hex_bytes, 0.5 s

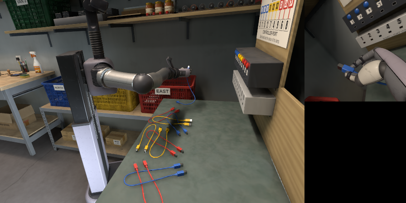R 214 270 1127, 38 16 91, 92 7 -39, 2, tips 15 28 103, 14 48 105, 6 38 53, -8 36 47. Base. Camera 521, -3 39 92, 100 7 0

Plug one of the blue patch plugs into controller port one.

D5180667B650BDAC67FFF80682D7DD8107C97CF800800800800800800800800800
